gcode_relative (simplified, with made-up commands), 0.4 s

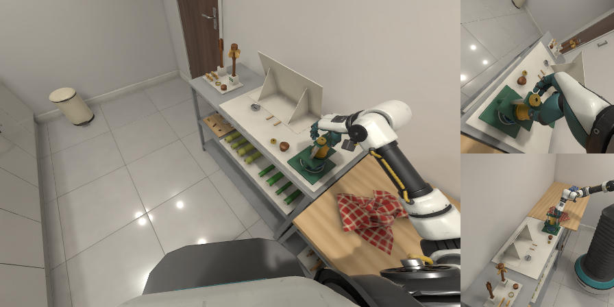R 464 -390 219, 13 -20 -97, 82 57 0, 39, tips 14 20 124, 24 75 125, 6 74 125, -10 41 63, -22 40 55. Base. Camera 69 -12 705, 60 -6 -79, -10 -99 0

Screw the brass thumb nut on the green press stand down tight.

G91 G1 X-0.1 Y-2.1 Z-0.2 A-0.3 B0.2 C36.7 S38.1
M100 (index) -0.2 -0.9 0.0
M100 (ring) 0.0 -0.7 1.6
M100 (little) 0.0 -0.1 2.6
